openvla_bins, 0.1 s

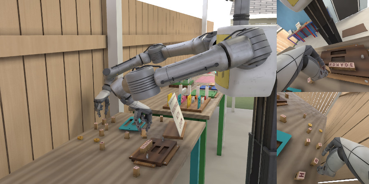R -222 137 1651, 1 98 20, -58 17 -79, 25, tips 14 22 133, 17 79 135, 7 47 80, -11 44 71. L 25 178 1276, 0 98 22, -98 4 -17, 7, tips 16 -34 134, 17 -65 136, 7 -49 68, -11 -46 60. Base. Camera 543, -1 -98 -21

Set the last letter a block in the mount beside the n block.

128 128 128 128 128 128 62 128 128 128 128 128 128 128 128 128 128 128 128 135 129 130 128 157 134 0 128 128 128 128 128 128 128 128 128 128 128 128 128 128 128
